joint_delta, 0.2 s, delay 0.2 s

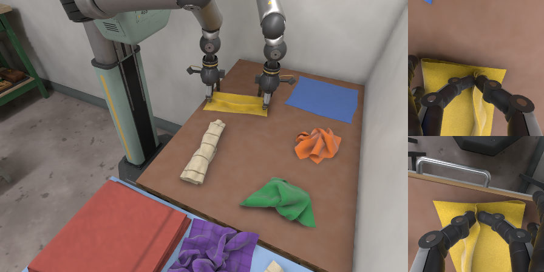R joints 102 0 -121 116 -58 -2 96, 353 16 825, 1 -1 -100, -28 96 -1, 0, tips 0 -8 145, 23 78 145, 0 9 146, -23 78 145. L joints 99 9 -126 80 -58 14 -91, 577 65 826, 1 0 -100, 28 -96 0, 0, tips 0 8 145, 23 -78 145, 0 -8 146, -23 -77 145. Torso joints 722. Base. Camera 725 -750 1429, -34 63 -70, 89 45 -2

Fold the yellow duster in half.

R501517494512502493492500t500518491i500500500m500475487r500501500 L495482502478498508499500t500484492i500500500m500524487r500500500 B500500500
